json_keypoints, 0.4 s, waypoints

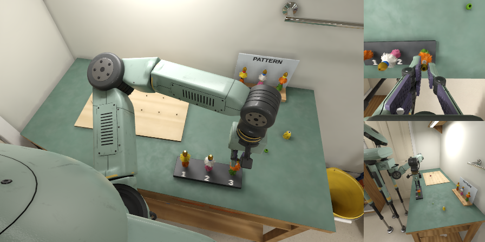R 488 -236 137, 1 0 -100, 1 -100 0, 11. Base. Camera 178 -151 738, 56 15 -82, 22 -97 -2
{"arm": {"points": [487.3, -236.4, 257.2, 487.9, -220.8, 137.2, 488.1, -252.0, 137.2]}, "base": [0.0, 0.0, 0.000]}

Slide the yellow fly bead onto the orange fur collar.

{"arm": {"points": [487.2, -236.3, 242.9, 487.9, -226.4, 122.9, 488.0, -246.4, 123.0]}, "base": [0.1, 0.0, 0.000]}
